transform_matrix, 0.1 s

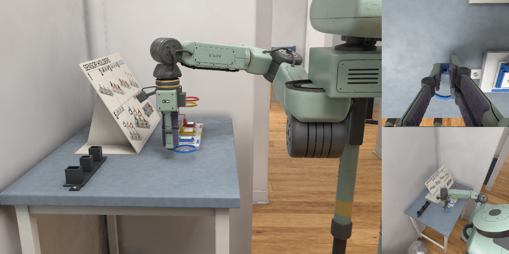R 568 -190 54, 0 0 -100, -1 -100 0, 12. Base. Camera 420 823 369, 8 -96 -26, -100 -8 -2
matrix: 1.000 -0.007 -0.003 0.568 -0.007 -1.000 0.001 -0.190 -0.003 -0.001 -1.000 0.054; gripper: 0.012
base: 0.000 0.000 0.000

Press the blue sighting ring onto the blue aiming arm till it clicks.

matrix: 1.000 -0.005 -0.003 0.569 -0.005 -1.000 0.000 -0.200 -0.003 0.000 -1.000 0.071; gripper: 0.000
